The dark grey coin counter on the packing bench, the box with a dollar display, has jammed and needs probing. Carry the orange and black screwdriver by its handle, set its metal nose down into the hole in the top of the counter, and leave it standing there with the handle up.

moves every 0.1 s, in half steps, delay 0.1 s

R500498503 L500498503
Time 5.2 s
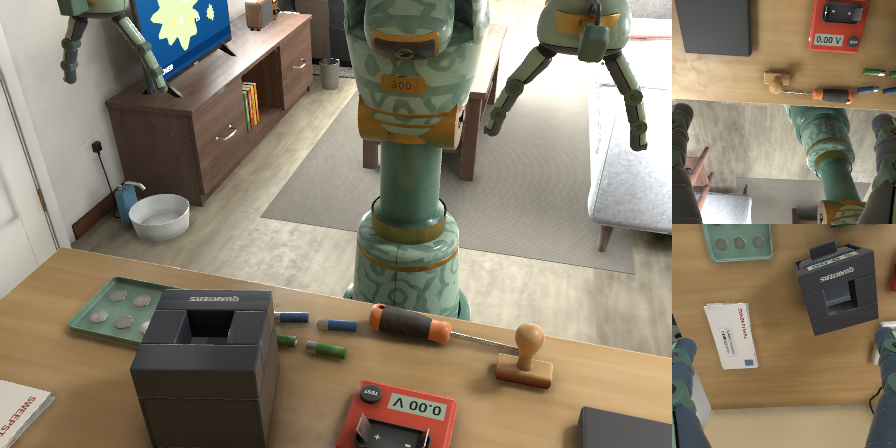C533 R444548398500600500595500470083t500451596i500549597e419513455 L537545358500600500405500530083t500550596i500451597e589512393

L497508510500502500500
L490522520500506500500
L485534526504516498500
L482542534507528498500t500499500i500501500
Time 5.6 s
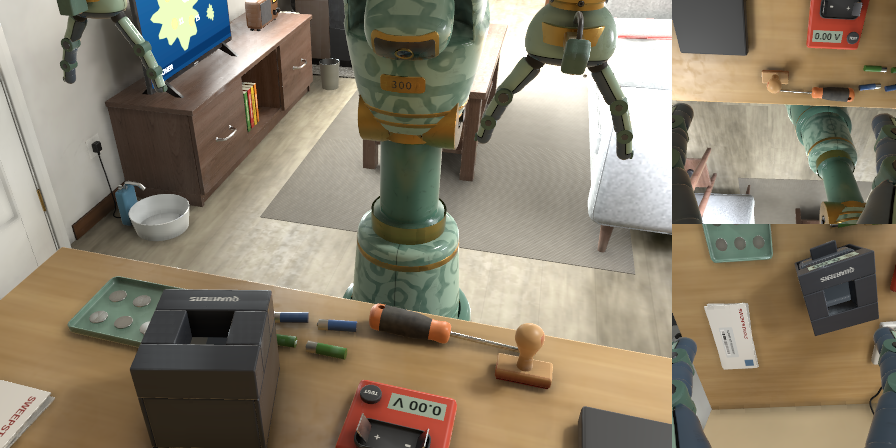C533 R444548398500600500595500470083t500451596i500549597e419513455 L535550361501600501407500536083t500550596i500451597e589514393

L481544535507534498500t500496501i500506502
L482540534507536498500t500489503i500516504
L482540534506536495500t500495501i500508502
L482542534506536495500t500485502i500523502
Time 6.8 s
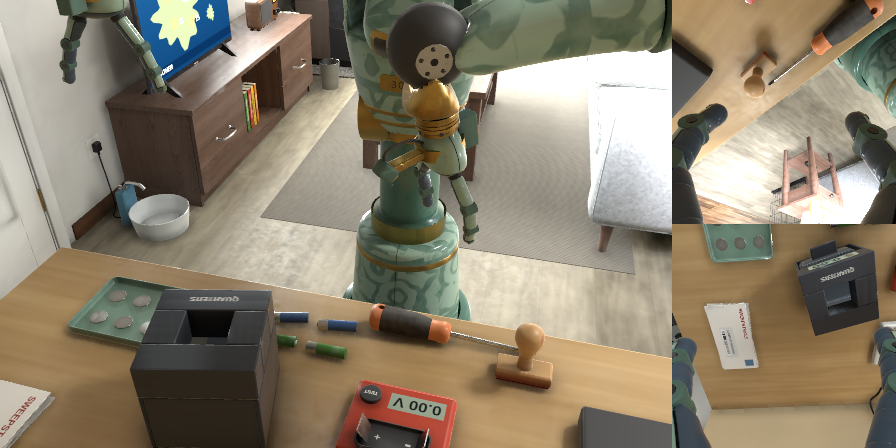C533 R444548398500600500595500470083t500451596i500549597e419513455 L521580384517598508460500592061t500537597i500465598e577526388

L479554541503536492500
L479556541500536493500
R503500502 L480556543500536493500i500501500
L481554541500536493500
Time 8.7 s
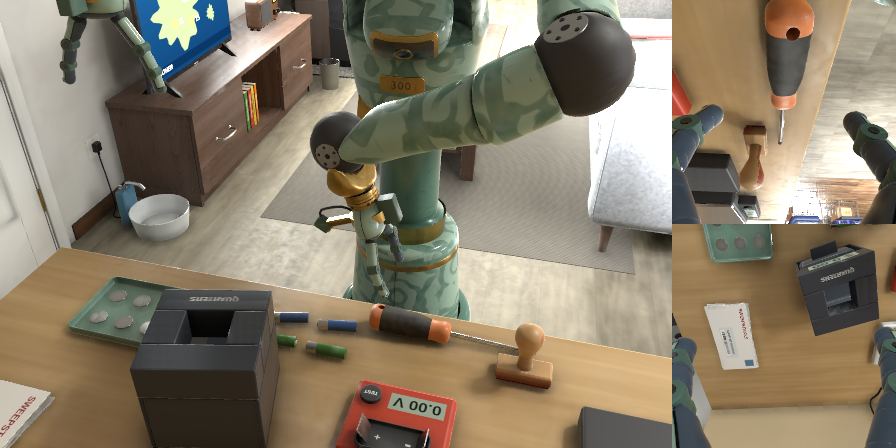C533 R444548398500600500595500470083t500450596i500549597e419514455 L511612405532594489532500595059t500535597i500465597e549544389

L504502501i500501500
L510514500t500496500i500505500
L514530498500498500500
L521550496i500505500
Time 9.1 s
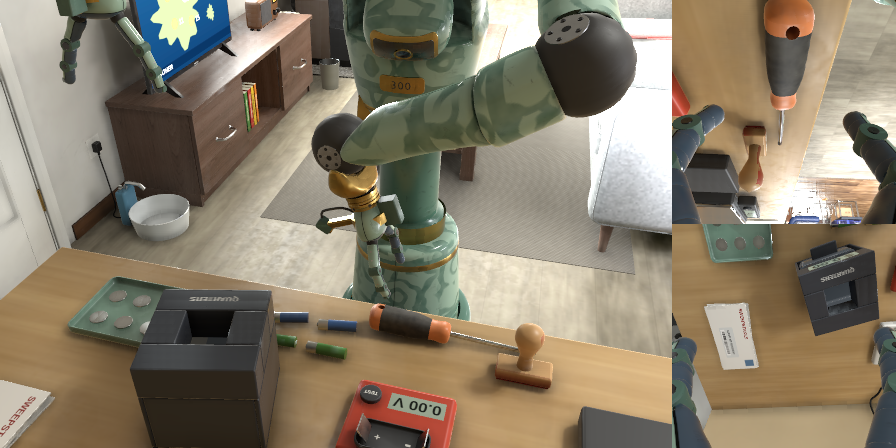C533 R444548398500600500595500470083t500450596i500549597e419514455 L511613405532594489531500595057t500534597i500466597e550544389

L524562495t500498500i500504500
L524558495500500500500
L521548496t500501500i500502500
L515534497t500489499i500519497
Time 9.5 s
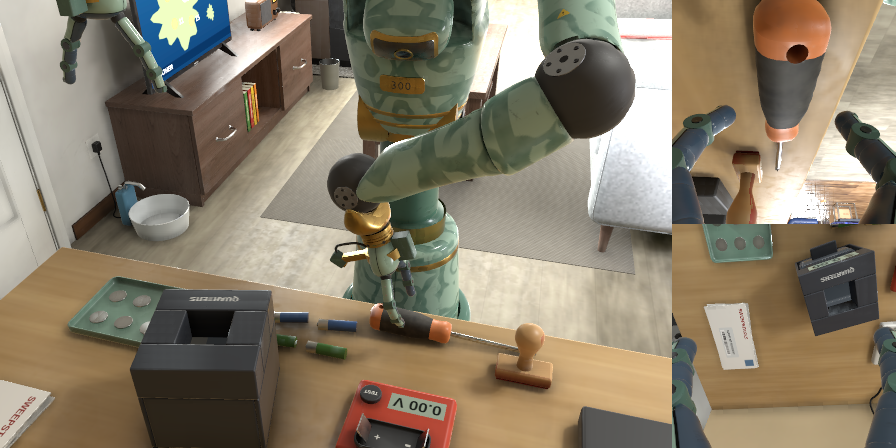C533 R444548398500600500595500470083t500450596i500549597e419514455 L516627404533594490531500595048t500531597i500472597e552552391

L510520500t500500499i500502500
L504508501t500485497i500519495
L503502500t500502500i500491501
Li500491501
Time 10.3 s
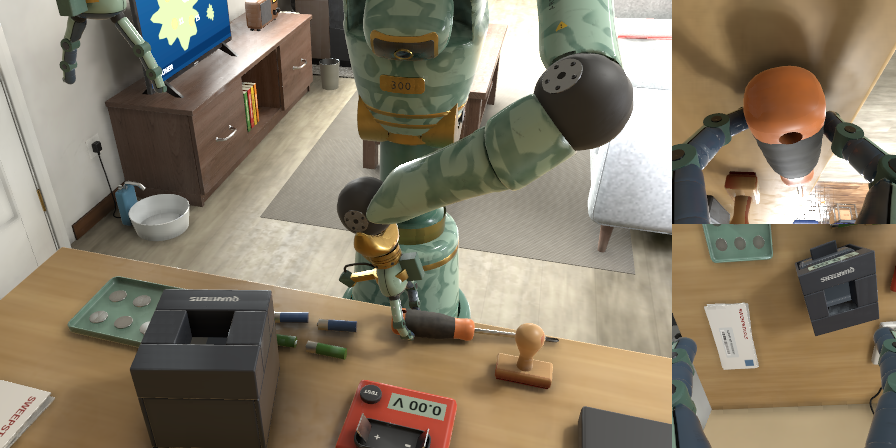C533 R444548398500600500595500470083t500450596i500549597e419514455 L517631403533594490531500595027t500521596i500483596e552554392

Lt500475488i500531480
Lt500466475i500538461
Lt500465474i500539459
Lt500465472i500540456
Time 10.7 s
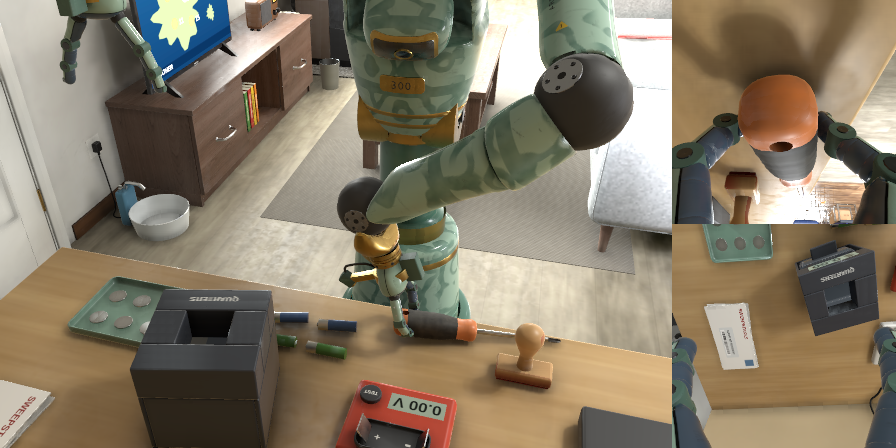C533 R444548398500600500595500470083t500450596i500549597e419514455 L517631403533594490531500595020t500518595i500487595e552554392

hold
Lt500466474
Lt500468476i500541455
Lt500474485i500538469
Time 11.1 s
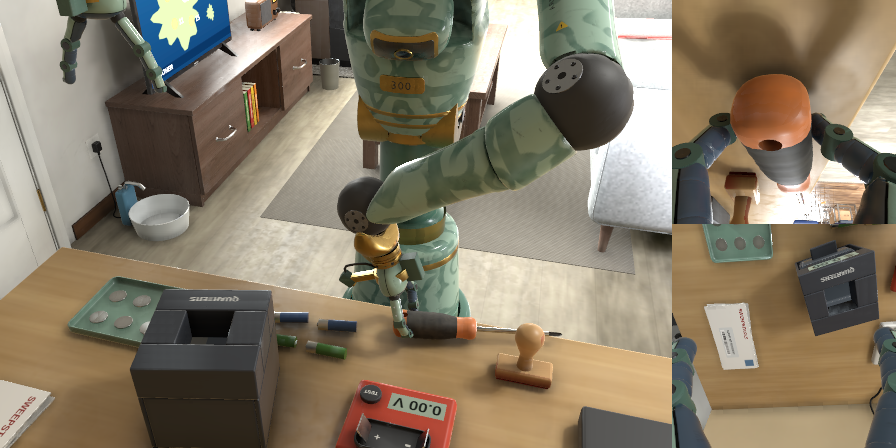C533 R444548398500600500595500470083t500450596i500549597e419514455 L517631403532594490531500595019t500515593i500485595e552554392

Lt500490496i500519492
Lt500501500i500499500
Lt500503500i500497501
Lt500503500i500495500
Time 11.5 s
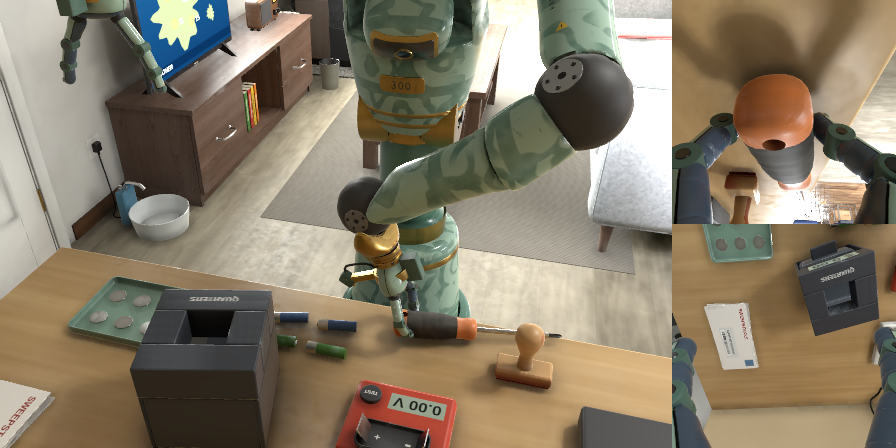C533 R444548398500600500595500470083t500450596i500549597e419514455 L517631403532594490531500595022t500517594i500485595e552554392

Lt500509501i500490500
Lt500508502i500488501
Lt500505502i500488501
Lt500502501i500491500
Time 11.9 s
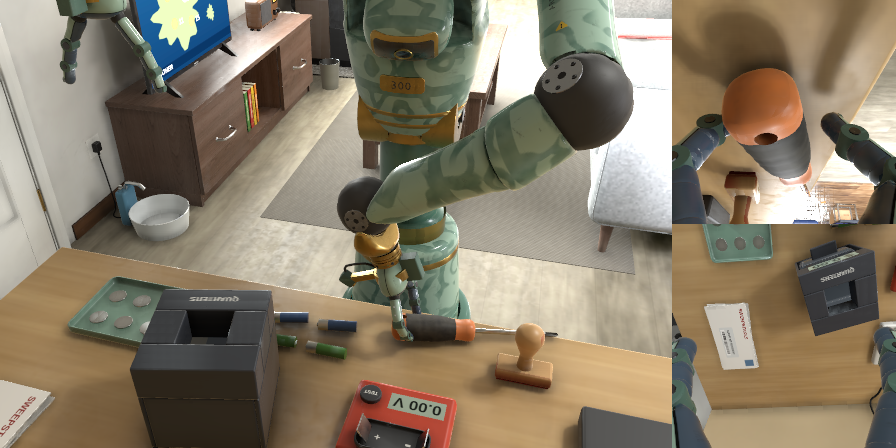C533 R444548398500600500595500470083t500450596i500549597e419514455 L517631403533594490531500595038t500525595i500477596e552554392

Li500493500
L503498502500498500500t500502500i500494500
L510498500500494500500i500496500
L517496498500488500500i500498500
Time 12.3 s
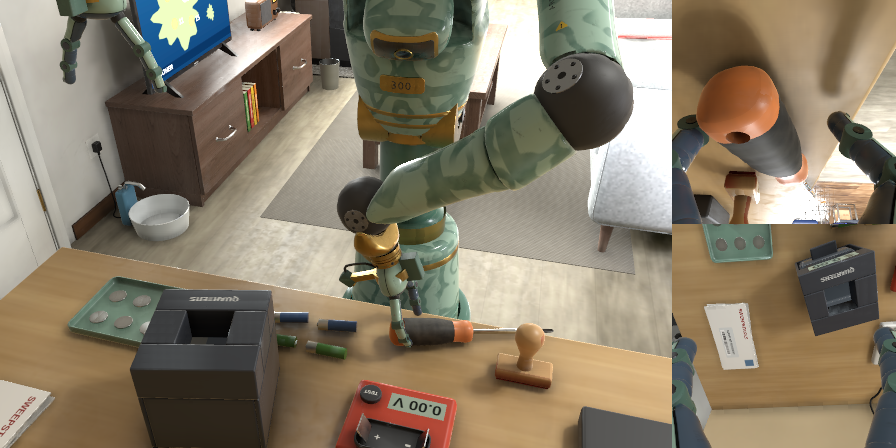C533 R444548398500600500595500470083t500450596i500549597e419514455 L517631403533594490530500595049t500527596i500468597e552554392

L525496497500480500500i500501500
L532498494500476500500i500503500
L528500496500480500500i500504500
L521500499500486500500i500505500
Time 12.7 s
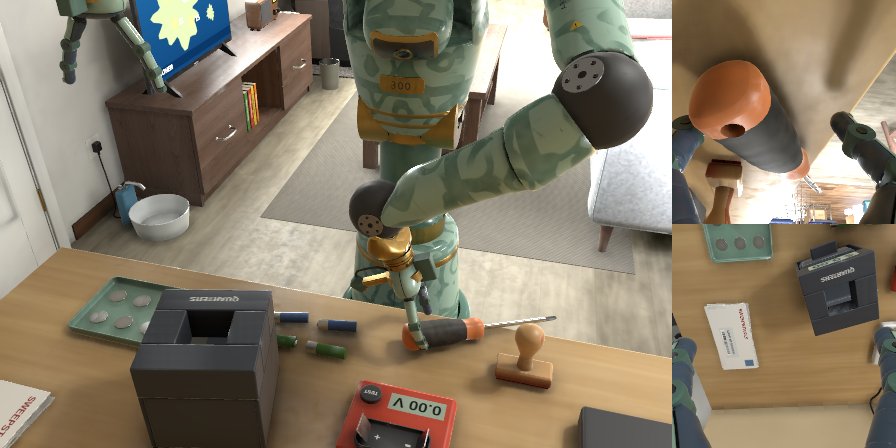C533 R444548398500600500595500470083t500450596i500549597e419514455 L522630402534594494517500599051t500528596i500466596e557553391

L513500500500492500500
Li500504501
hold
Lt500495500i500506500
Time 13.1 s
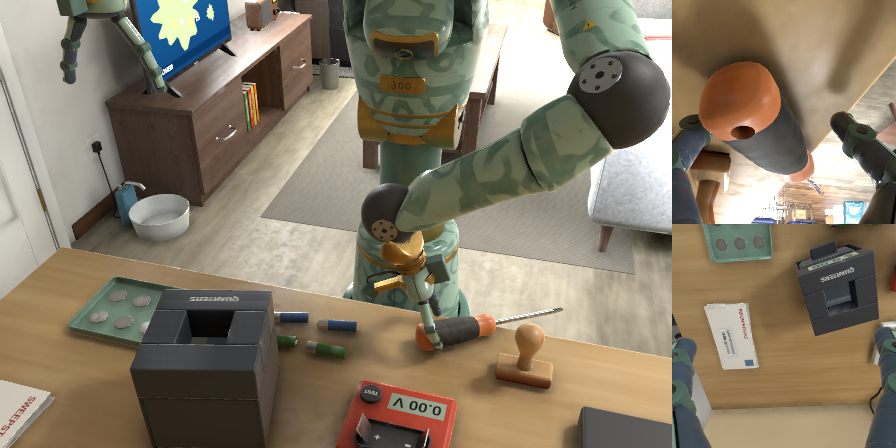C533 R444548398500600500595500470083t500450596i500549597e419514455 L525631401534594497510500599048t500528596i500470596e560553391

Li500505500
Lt500495500i500505500
Lt500495500i500505500
Lt500495500i500505500
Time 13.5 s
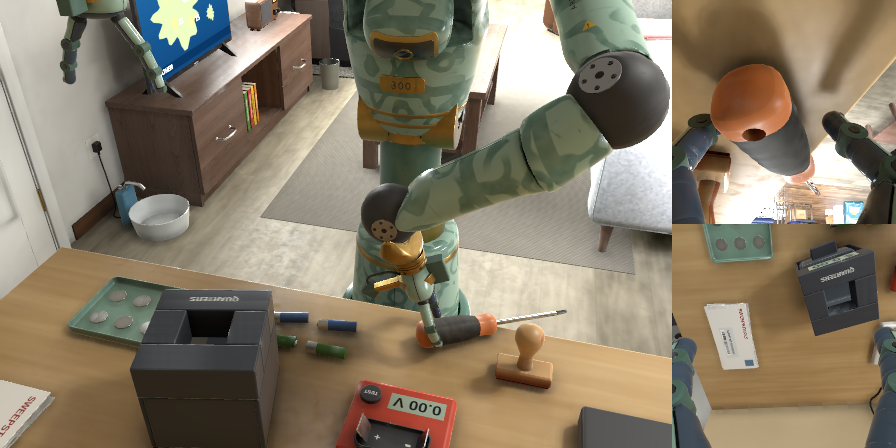C533 R444548398500600500595500470083t500450596i500549597e419514455 L525631401534594497510500599038t500523596i500474597e560553391

Lt500495500i500500499
Lt500496500i500499500
Lt500495500i500498500
Lt500496500
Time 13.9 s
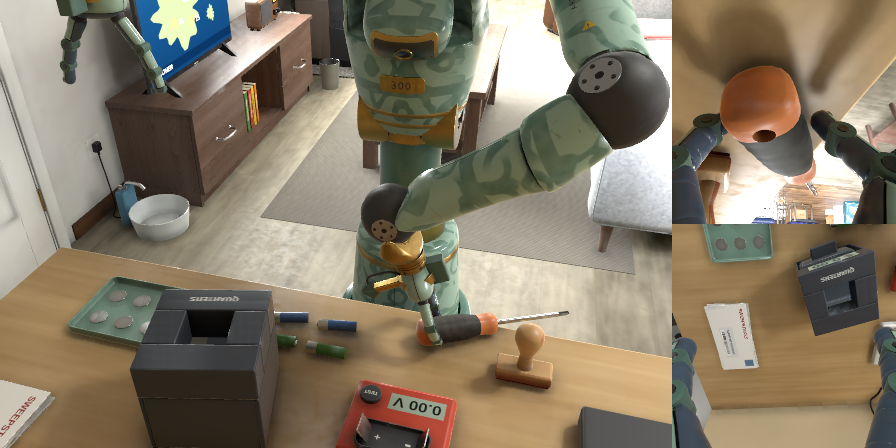C533 R444548398500600500595500470083t500450596i500549597e419514455 L525631401534594497510500599031t500517596i500476597e560553391

Lt500496500
Lt500496500
Lt500499500i500501500
Lt500485493i500526491
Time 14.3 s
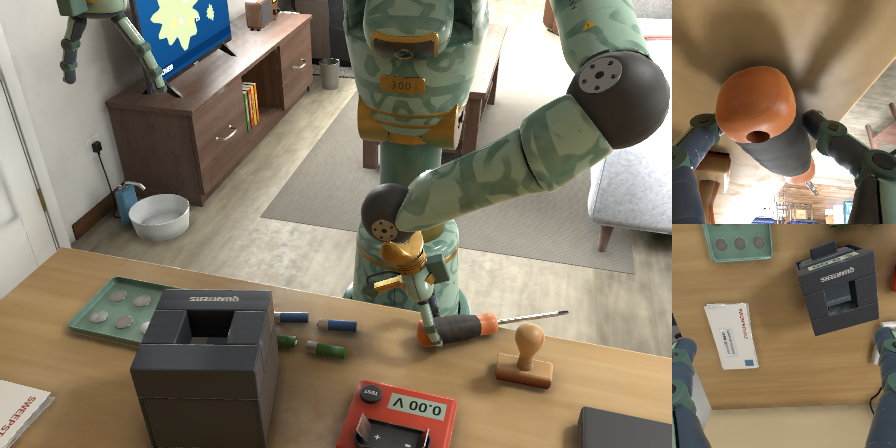C533 R444548398500600500595500470083t500450596i500549597e419514455 L525631401534594497510500599028t500513596i500474597e560553391

Lt500472481i500544473
Lt500467469i500546456
hold
Lt500468471i500546455
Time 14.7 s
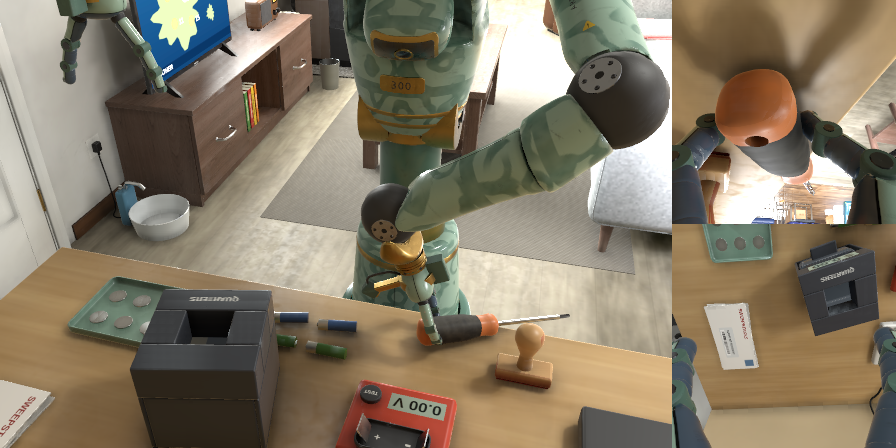C533 R444548398500600500595500470083t500450596i500549597e419514455 L525631401534594497510500599022t500511595i500478596e560553391

Lt500471475i500547453
Lt500473479
Lt500478486i500545468
Lt500492497i500525492
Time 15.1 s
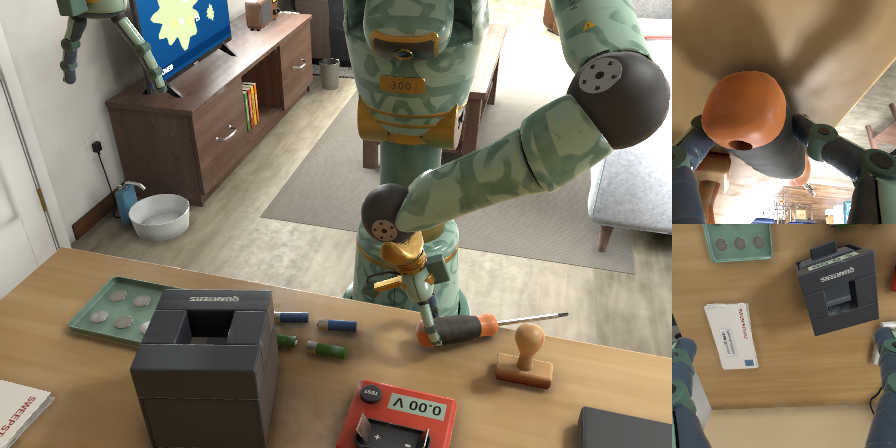C533 R444548398500600500595500470083t500450596i500549597e419514455 L525631401534594497510500599021t500507592i500476596e560553391

Lt500501499i500499500
Lt500502499i500496500
Lt500503499i500494500
Lt500522503i500485500
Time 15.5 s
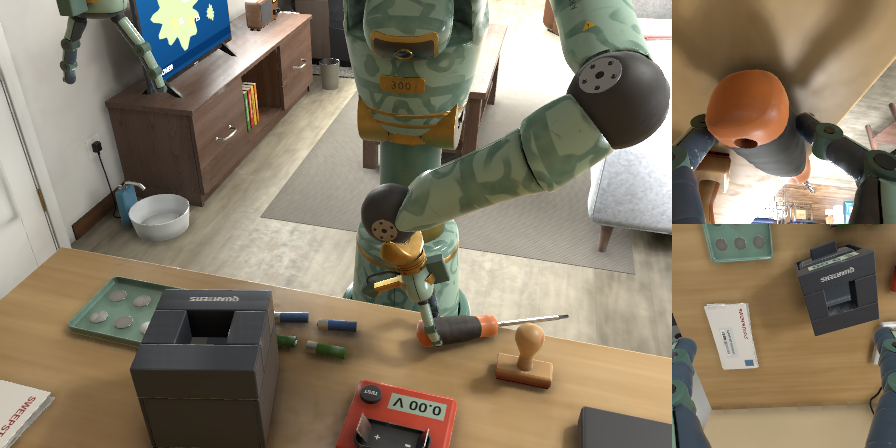C533 R444548398500600500595500470083t500450596i500549597e419514455 L525631401534594497510500599025t500510593i500474596e560553391

Lt500523504i500483500
Li500484499
Li500492499
Li500505500
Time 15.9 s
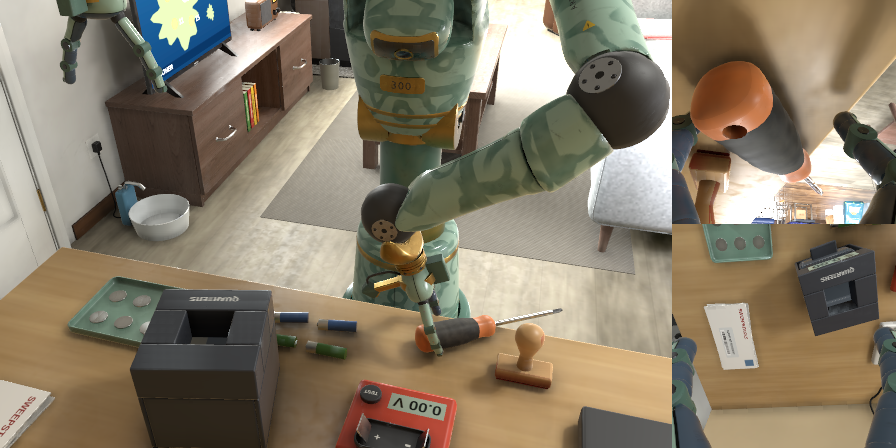C533 R444548398500600500595500470083t500450596i500549597e419514455 L525631401534594497510500599065t500533596i500457596e560553391

Lt500501500i500509500
Lt500501500i500509500
hold
hold
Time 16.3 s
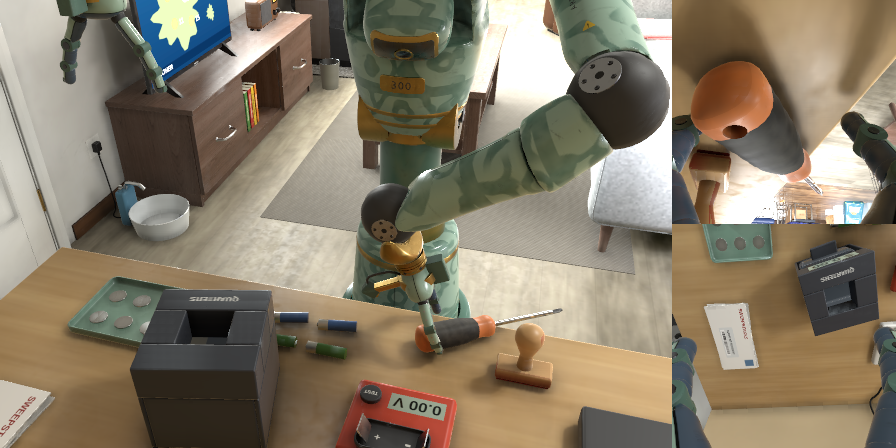C533 R444548398500600500595500470083t500450596i500549597e419514455 L525631401534594497510500599059t500534596i500465596e560553391

hold
hold
L505500496500492500500t500498500i500502501
L509500492500482500500t500494500i500514500
L514498491499474502500t500482498i500530495
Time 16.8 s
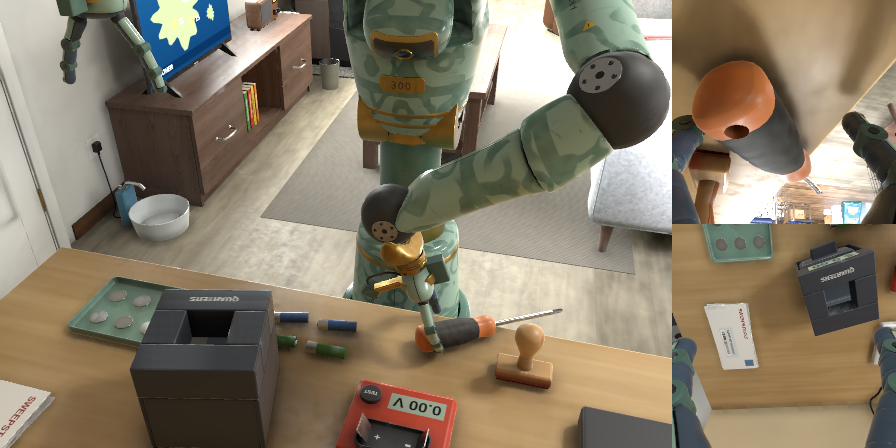C533 R444548398500600500595500470083t500450596i500549597e419514455 L525631401535594498506500600057t500533596i500466597e561553391

L519498492499468502500t500473494i500541485
L521500496500466500500t500506500i500490500
L521500499500466500500t500513501i500477502
L519500502500472500500t500514500i500474501
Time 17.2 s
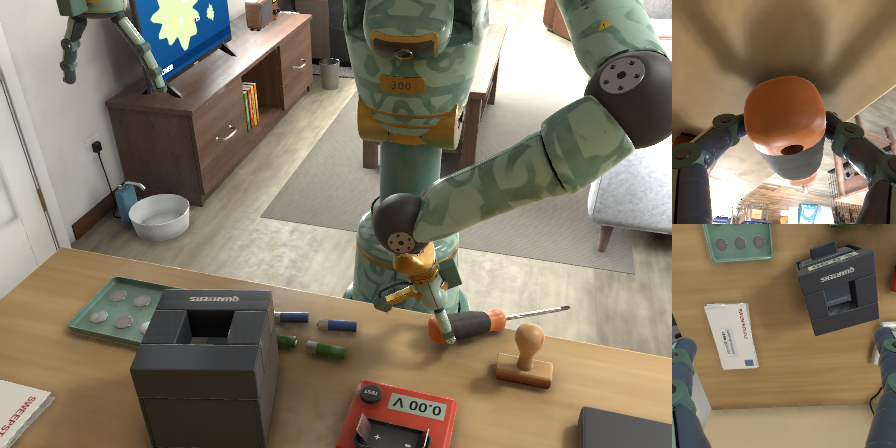C533 R444548398500600500595500470083t500450596i500549597e419514455 L529631399534594506482500598032t500525596i500482596e566553392

L515498504500480500500t500506500i500481499
L508498503t500501500i500494499
Lt500498500i500504500
Li500507501
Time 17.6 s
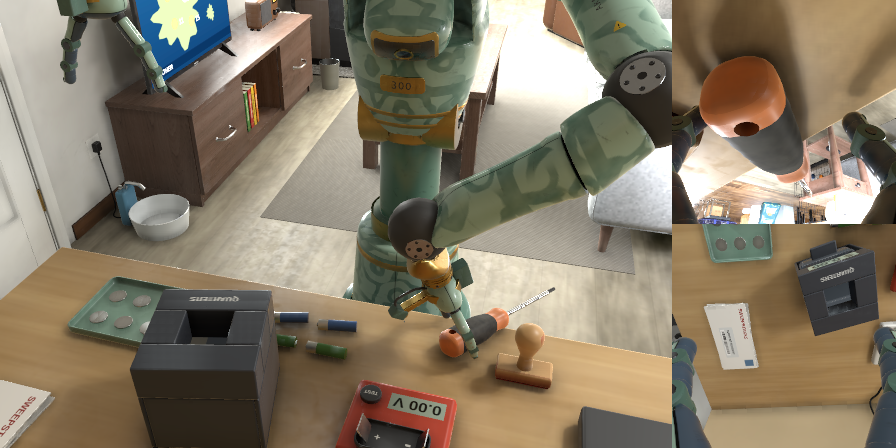C533 R444548398500600500595500470083t500450596i500549597e419514455 L531631399533594510470500595063t500534596i500460596e568554392

hold
Lt500502500i500501500
L505500496
L506500492
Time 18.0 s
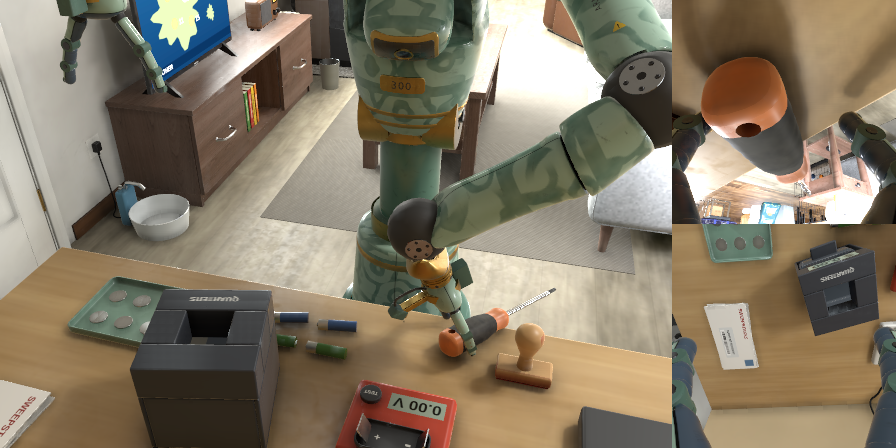C533 R444548398500600500595500470083t500450596i500549597e419514455 L531631399533594510470500595056t500533596i500466597e568554392

L508498489
L507498490
L506498495
hold
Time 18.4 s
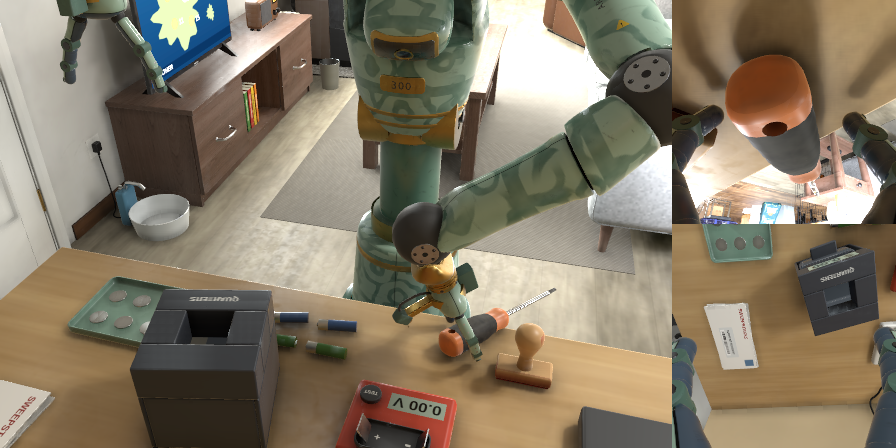C533 R444548398500600500595500470083t500450596i500549597e419514455 L532631397533594510470500595058t500535596i500466596e569553392

hold
hold
L502498504500492500500t500497500i500506500
L504498505500486500500t500490500i500516499
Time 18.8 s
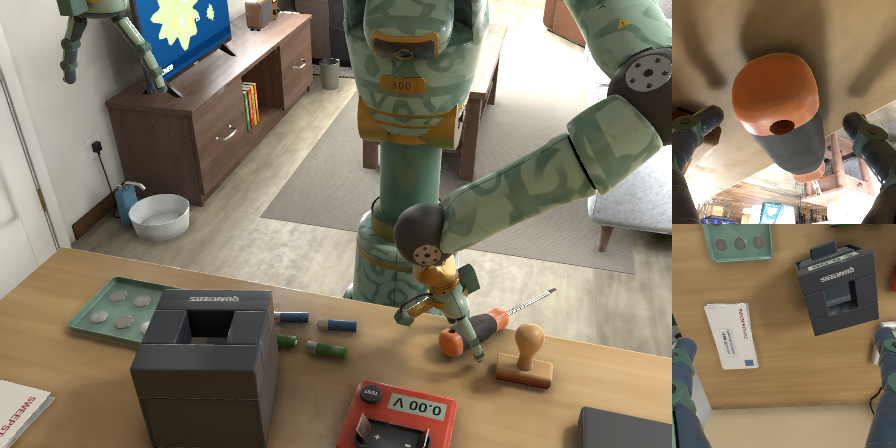C533 R444548398500600500595500470083t500450596i500549597e419514455 L532631397533594511470500595058t500535596i500466596e569553392

L506500505500482500500t500495500i500508500
L508500506500476500500t500502500i500496500
L508498509500474500500t500505500i500492501
L508498509500474500500
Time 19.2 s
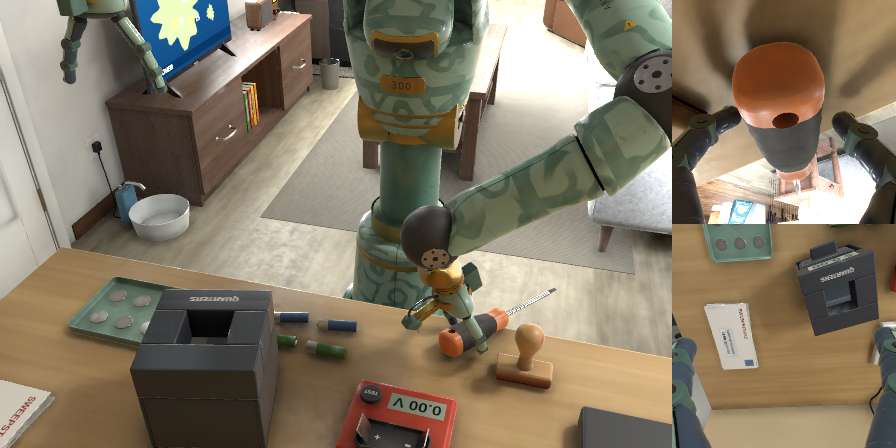C533 R444548398500600500595500470083t500450596i500549597e419514455 L534631398530594517453500588051t500532596i500470597e572554392

L508498506500480500500
L506498505500486500500
L503498502499492502500
hold
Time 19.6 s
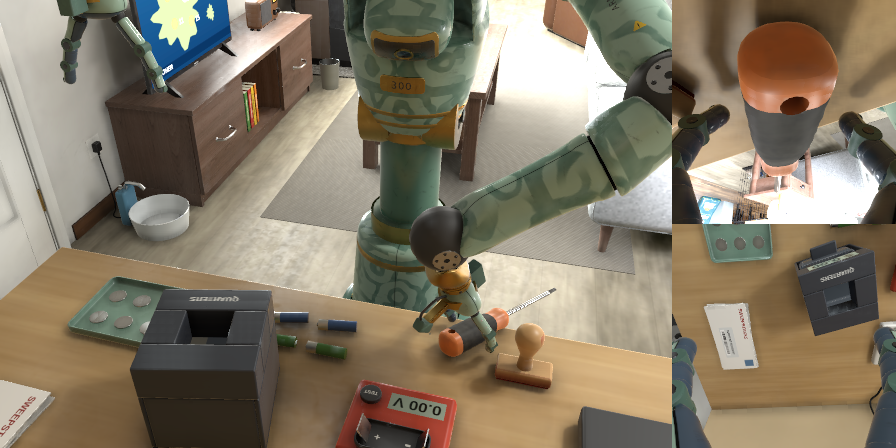C533 R444548398500600500595500470083t500450596i500549597e419514455 L534631399528594520443500582054t500533596i500468597e574554393

hold
Lt500494500i500504500
hold
Li500504500
Li500505500
